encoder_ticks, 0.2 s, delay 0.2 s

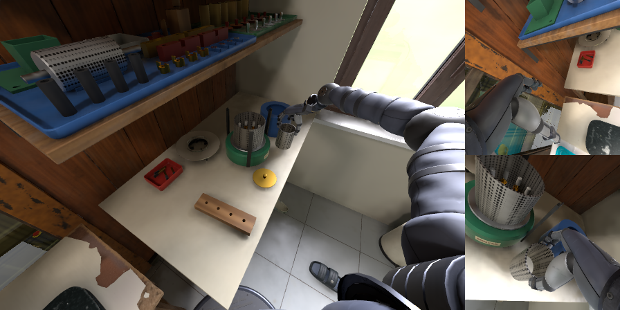R joints 94 51 -111 56 125 -45 -39, 677 -410 126, 0 0 -100, 87 50 0, 68, tips 15 6 124, 24 90 125, 6 89 125, -9 40 59, -21 40 54. L joints 125 94 -63 124 105 -110 33, 301 399 432, 0 0 -100, -100 0 0, 96, tips 15 12 123, 21 -106 124, 4 -106 125, -13 -107 122, -28 -104 102. Torso joints 681. Base. Head -13 46. Camera 130 -19 594, 68 -16 -72, -23 -97 0
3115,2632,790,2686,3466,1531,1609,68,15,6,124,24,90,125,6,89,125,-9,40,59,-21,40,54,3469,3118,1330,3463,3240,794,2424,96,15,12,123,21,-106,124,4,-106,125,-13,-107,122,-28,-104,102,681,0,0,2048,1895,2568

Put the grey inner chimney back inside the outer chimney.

3296,2730,735,2873,3377,1468,1757,53,15,24,123,23,79,125,6,79,124,-10,42,56,-21,41,52,3471,3114,1333,3459,3241,790,2425,96,15,12,123,21,-106,124,4,-106,125,-13,-107,122,-28,-104,102,678,0,0,2048,1896,2568
